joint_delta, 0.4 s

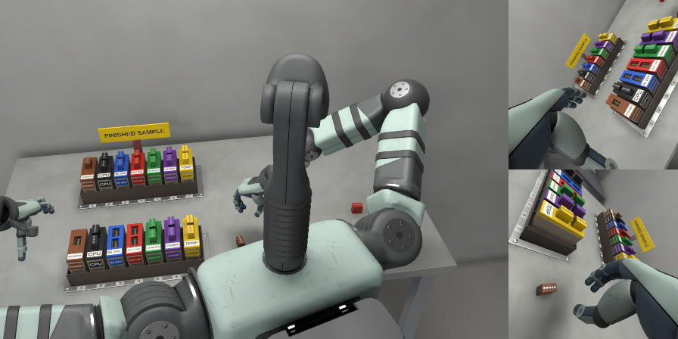R joints 126 39 44 127 29 17 -50, 451 -105 960, 2 0 -100, 79 61 2, 30, tips 12 18 104, 20 61 105, 5 60 105, -9 34 55. L joints 156 80 42 106 66 -17 -89, 454 380 1074, 0 -1 -100, -87 50 -1, 81, tips 13 27 93, 18 -105 93, 4 -106 95, -11 -106 91. Torso joints 755. Base. Camera -406 248 1873, 70 -30 -64, -40 -92 0

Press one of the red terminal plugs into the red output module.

R557667393545554574531501t500499500i500500500m500500500r500500500 L500500500500499500500500t500500499i500499500m500500500r500500500 B500500500
